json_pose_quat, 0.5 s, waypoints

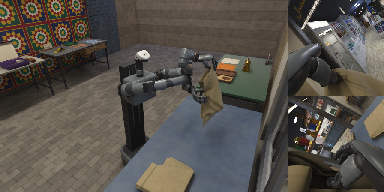R 662 115 400, 95 27 16, 31 -91 -29, 46, tips 17 15 123, 26 78 124, 6 78 124, -15 78 121. L 659 174 584, 44 37 -82, -63 -53 -57, 0, tips 14 -36 124, 24 -50 125, 6 -51 125, -13 -48 121. Base. Camera 1268 -963 1071, -67 55 -49, 65 76 -5
{"right": {"position": [0.662, 0.115, 0.400], "rotation": [0.216, -0.647, 0.008, -0.731], "gripper": 0.046, "thumb": [0.017, 0.015, 0.123], "index": [0.026, 0.078, 0.124], "middle": [0.006, 0.078, 0.124], "ring": [-0.015, 0.078, 0.121]}, "left": {"position": [0.659, 0.174, 0.584], "rotation": [0.272, -0.865, 0.402, -0.130], "gripper": 0.000, "thumb": [0.014, -0.036, 0.124], "index": [0.024, -0.050, 0.125], "middle": [0.006, -0.051, 0.125], "ring": [-0.013, -0.048, 0.121]}, "base": [0.000, 0.000, 0.000]}

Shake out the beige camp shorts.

{"right": {"position": [0.666, 0.123, 0.404], "gripper": 0.031, "thumb": [0.017, 0.023, 0.123], "index": [0.026, 0.070, 0.124], "middle": [0.006, 0.068, 0.124], "ring": [-0.015, 0.068, 0.121]}, "left": {"rotation": [0.271, -0.865, 0.402, -0.130], "thumb": [0.022, -0.073, 0.105], "index": [0.022, -0.027, 0.113], "middle": [0.006, -0.040, 0.119], "ring": [-0.012, -0.048, 0.121]}}
